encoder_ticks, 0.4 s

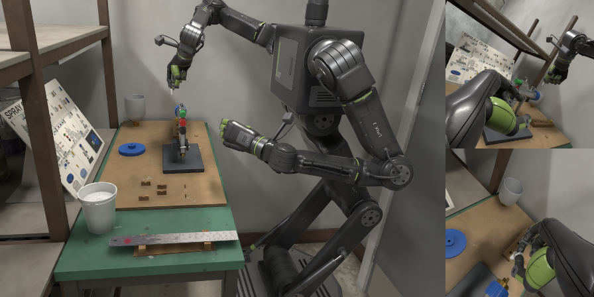R joints 115 38 -115 117 -98 99 -30, 445 -215 240, 9 10 -99, 27 -96 -7, 0, tips 17 36 106, 20 53 108, 7 45 62, -10 43 56, -22 42 50. L joints -34 17 0 134 103 -41 -18, 277 62 197, 7 -98 -16, -92 0 -39, 14, tips 16 -26 124, 15 -67 125, 7 -44 73, -10 -40 66, -22 -39 60. Torso joints 455. Base. Camera 477 998 534, -17 -90 -40, -98 17 4
3359,2482,741,3378,929,3174,1712,0,17,36,106,20,53,108,7,45,62,-10,43,56,-22,42,50,1659,2237,2051,3575,3225,1586,1839,14,16,-26,124,15,-67,125,7,-44,73,-10,-40,66,-22,-39,60,455,0,0,2048

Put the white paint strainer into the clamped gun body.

3385,2349,787,3422,917,3193,1599,0,18,40,104,20,49,105,7,45,62,-10,43,55,-22,42,50,1659,2237,2051,3575,3224,1586,1840,14,15,-26,124,15,-67,125,7,-44,73,-10,-40,66,-21,-39,60,454,0,0,2048
